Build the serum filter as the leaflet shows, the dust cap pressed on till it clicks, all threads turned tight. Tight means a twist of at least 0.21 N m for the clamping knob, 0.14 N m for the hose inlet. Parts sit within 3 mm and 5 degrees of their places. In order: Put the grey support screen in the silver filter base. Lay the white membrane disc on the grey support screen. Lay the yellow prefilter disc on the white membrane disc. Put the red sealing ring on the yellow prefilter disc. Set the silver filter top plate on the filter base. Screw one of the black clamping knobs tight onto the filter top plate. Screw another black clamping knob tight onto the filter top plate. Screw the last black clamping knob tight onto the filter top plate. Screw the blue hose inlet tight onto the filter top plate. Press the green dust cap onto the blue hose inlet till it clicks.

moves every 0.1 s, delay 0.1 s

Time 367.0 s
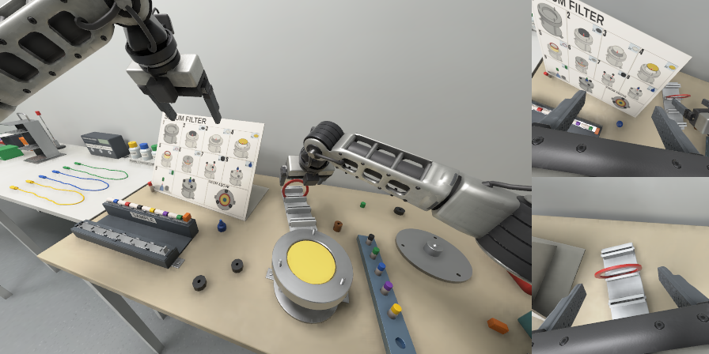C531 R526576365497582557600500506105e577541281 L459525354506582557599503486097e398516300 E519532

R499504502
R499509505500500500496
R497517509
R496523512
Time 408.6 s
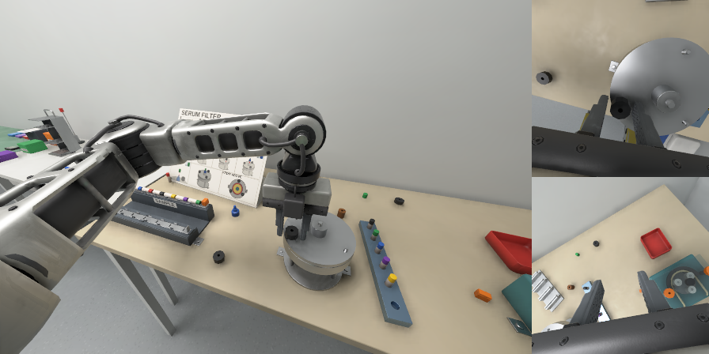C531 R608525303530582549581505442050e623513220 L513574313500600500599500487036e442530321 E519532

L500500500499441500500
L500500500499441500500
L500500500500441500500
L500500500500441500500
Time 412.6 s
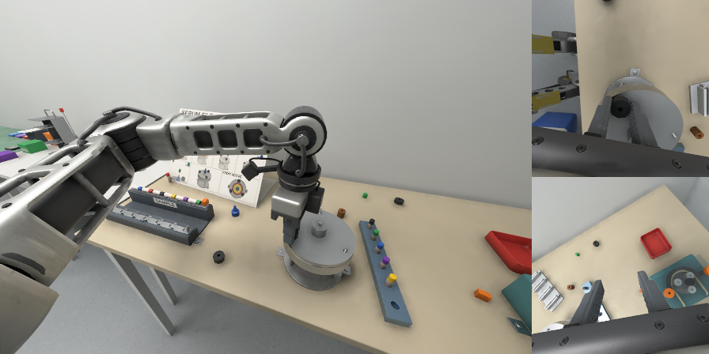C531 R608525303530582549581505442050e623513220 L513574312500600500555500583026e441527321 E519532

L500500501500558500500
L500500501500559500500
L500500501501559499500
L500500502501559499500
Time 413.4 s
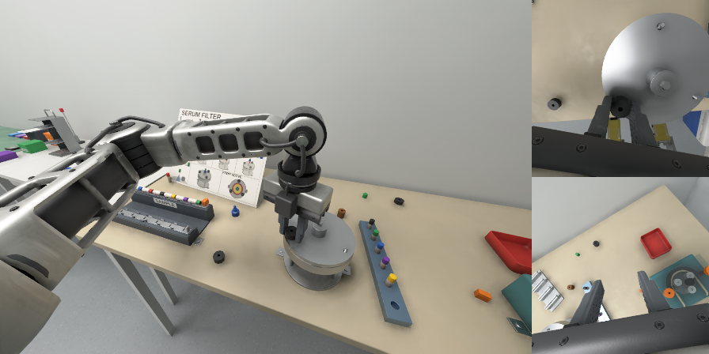C531 R608525303530582549581505442050e623513220 L513574312500600500573500432026e442531322 E519532

L501500501500558499500
L501500501500543499500
L501500501500521499500
hold
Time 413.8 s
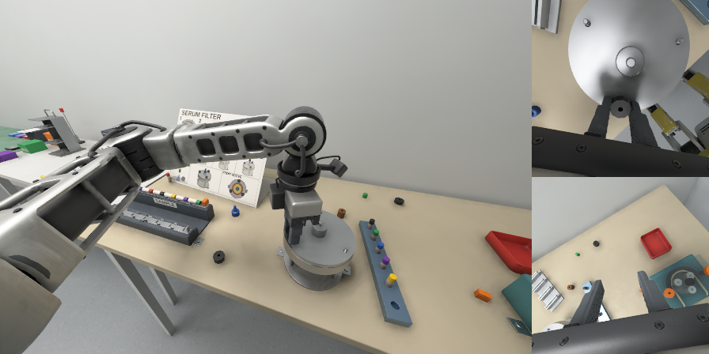C531 R608525303530582549581505442050e623513220 L513574312500600500511500401026e442532322 E519532

hold
L500500500500500500500
hold
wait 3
L500500500500500500510
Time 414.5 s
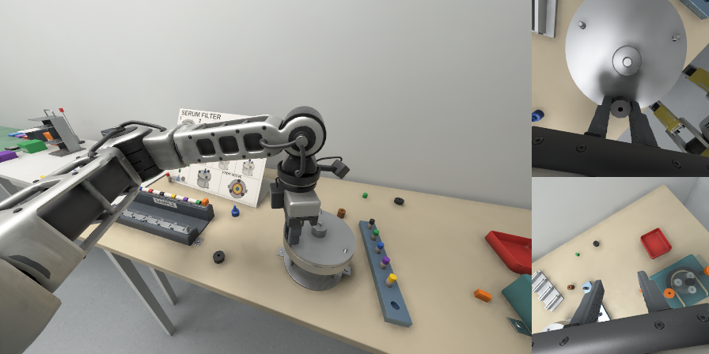C531 R608525303530582549581505442050e623513220 L513574312500600500509500400026e442533322 E519532

hold
hold
hold
L500500500500488500500
L501500501500465500500
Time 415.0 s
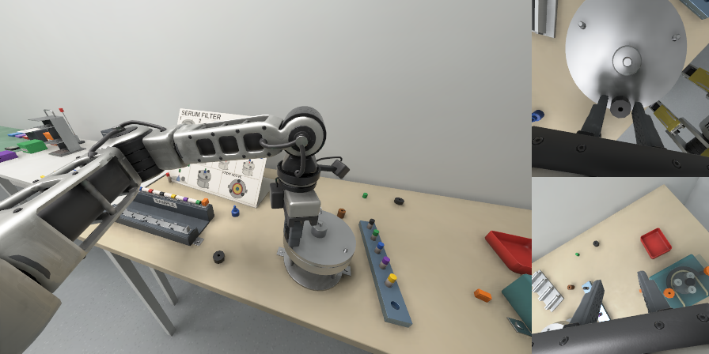C531 R608525303530582549581505442050e623513220 L513574312500600500509500400036e442532322 E519532

L501500501500448500500
L500500500500442500500
L500500500500441499500
L500500500500441499500
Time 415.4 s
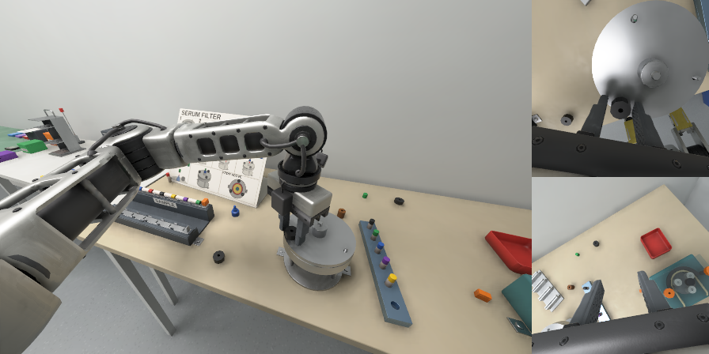C531 R608525303530582549581505442050e623513220 L513574313500600500568500427036e442532322 E519532

L500500500499441500500
L500500500499442500500
L500500500500442500500e500492499
L500500500500441500500
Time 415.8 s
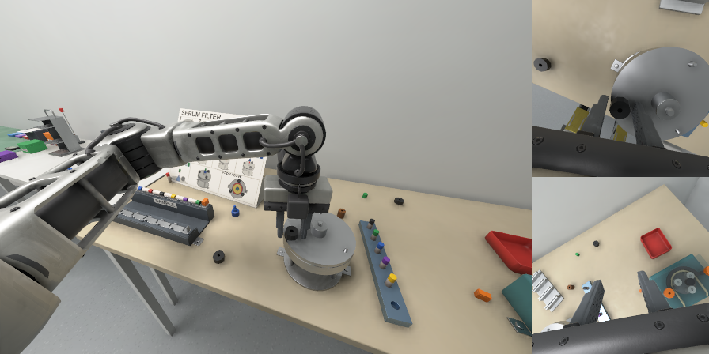C531 R608525303530582549581505442050e623513220 L513574313501600500600499504036e442531322 E519532

L500500500500441500500
L500500500499441500500
L500500500499441500500
L500500500500441500500
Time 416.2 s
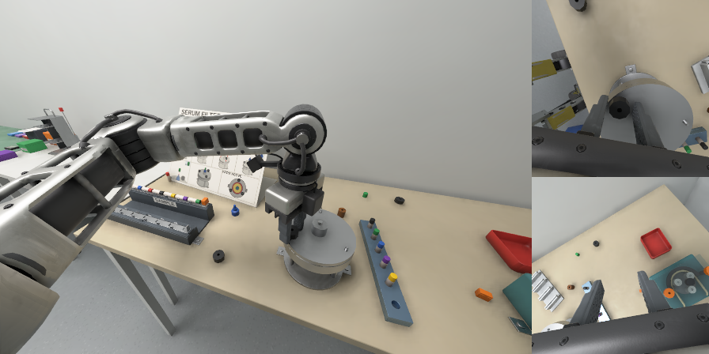C531 R608524303530582549581505442050e623513220 L513574313500600500561500579036e441528321 E519532

L500500500500441500500
L500500500500441500500
L500500500500441500500
L500500500500442500500
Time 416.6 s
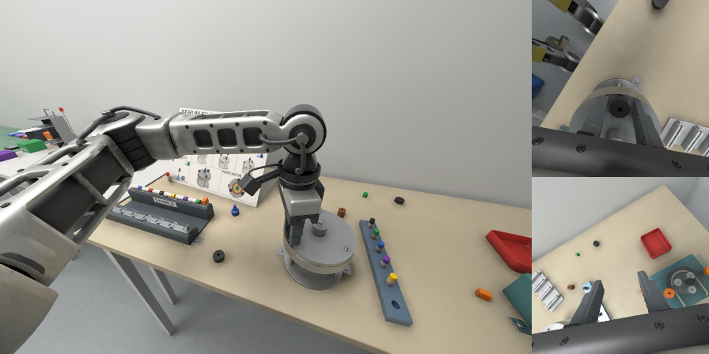C531 R608524303530582549581505442050e623513220 L513574313500600500479500598036e441526321 E519532

L500500500500442500500
L500500500500441500500
L500500500499441500500e499491499
L500500500499441500500
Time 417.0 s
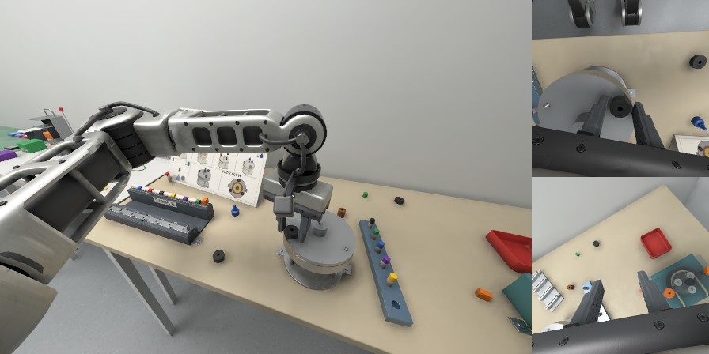C531 R608524303530582549581505442050e623513220 L513574313500600501412500547036e441525321 E519532

L500500500500441500500
L500500500500441500500
L500500500500441500500
L500500500500441500500
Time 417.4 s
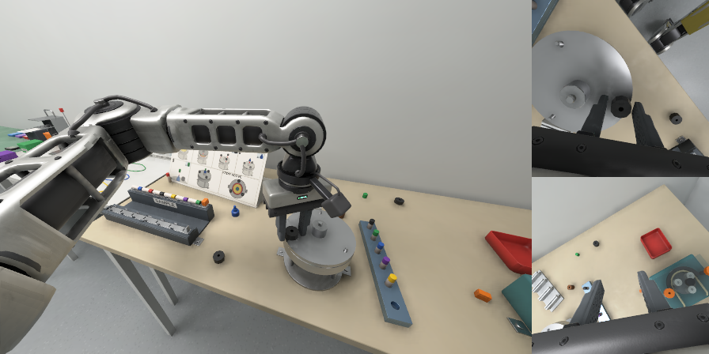C531 R608525303530582549581505442050e623513220 L513574313500600500407501463036e441522320 E519532

L500499500500452500500
L500500500500475500500
L500500500499493500464
hold
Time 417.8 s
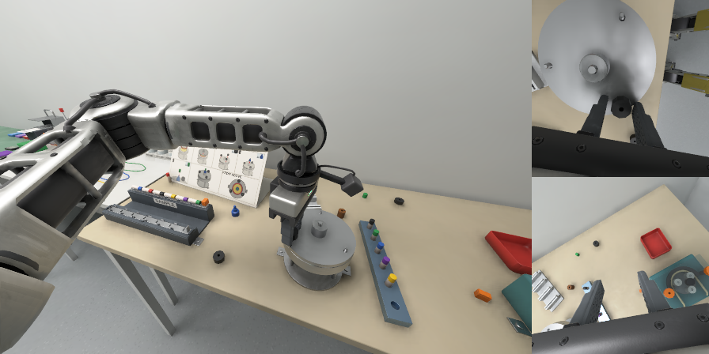C531 R608525303530582549581505442050e623513220 L513574313500600501449501414036e441520320 E519532

hold
hold
L501500501500511500500
L501500501501534500500
